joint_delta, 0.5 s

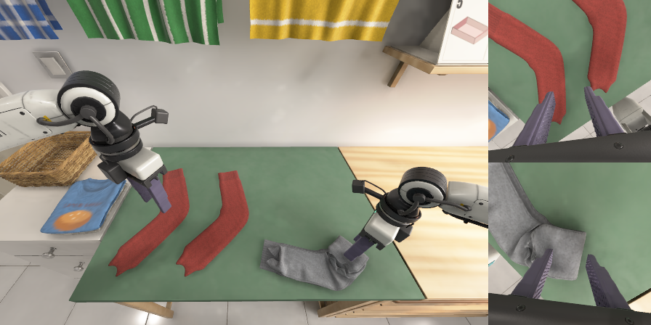R joints 63 74 -84 120 -100 76 5, 338 -314 816, -7 8 -99, 65 -75 -10, 56. L joints 88 53 -80 119 -88 98 37, 392 213 970, 0 0 -100, -49 -87 -1, 49. Torso joints 370. Base. Head 0 45. Camera 151 0 1342, 71 0 -71, 0 -100 0

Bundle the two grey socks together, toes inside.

R487493494489486484499500 B500500500 E499499
